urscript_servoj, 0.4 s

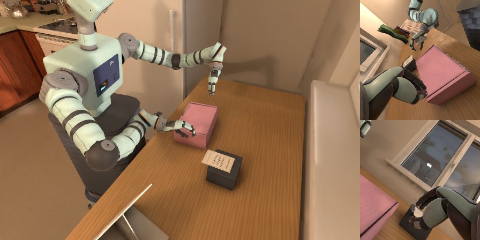R joints 71 47 -89 124 16 -109 149, 514 -77 895, 67 15 -73, 74 -8 66, 28, tips 13 19 104, 17 59 105, 4 60 105. L joints 54 44 -15 85 122 -115 -11, 549 212 939, 2 0 -100, -13 99 -1, 0, tips 13 -35 103, 18 -46 104, 4 -48 104. Torso joints 212. Base. Camera 676 -692 1497, -24 73 -63, 95 30 -2
servoj([1.2351, 0.8238, -1.5560, 2.1700, 0.2822, -1.9001, 2.6063]) # right
rq_move(167) # right
set_thumb([0.013, 0.019, 0.104]) # right
set_index([0.017, 0.059, 0.105]) # right
set_middle([0.004, 0.060, 0.105]) # right
servoj([0.9478, 0.7625, -0.2556, 1.4853, 2.1339, -2.0051, -0.1971]) # left
rq_move(255) # left
set_thumb([0.013, -0.035, 0.103]) # left
set_index([0.018, -0.046, 0.104]) # left
set_middle([0.004, -0.048, 0.104]) # left
set_torso([0.212])
set_base([0.000, 0.000, 0.0000])

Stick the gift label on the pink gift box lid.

servoj([1.0668, 0.8957, -1.5252, 1.9851, -0.0527, -1.7620, 2.6628]) # right
rq_move(158) # right
set_thumb([0.013, 0.018, 0.105]) # right
set_index([0.017, 0.061, 0.105]) # right
servoj([0.9468, 0.7615, -0.2556, 1.4830, 2.1335, -2.0050, -0.1991]) # left
rq_move(236) # left
set_thumb([0.012, -0.030, 0.105]) # left
set_index([0.018, -0.048, 0.105]) # left
set_middle([0.004, -0.048, 0.105]) # left
set_base([0.000, 0.000, 0.0003])
